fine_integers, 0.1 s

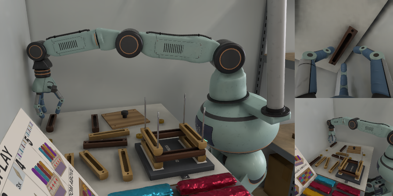R 660 -189 64, -1 0 -100, 100 -4 -1, 56, tips 0 -36 147, 31 18 147, -31 18 147. Base. Camera 537 885 444, -26 -92 -31, -96 27 0
65957,-18874,6397,-22615,-21676,52,5571,0,-3571,14671,3123,1764,14679,-3124,1787,14681,0,0,0

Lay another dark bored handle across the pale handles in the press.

65967,-19188,5596,-22623,-21680,47,5550,0,-3564,14673,3117,1751,14685,-3129,1791,14680,-1,0,-1
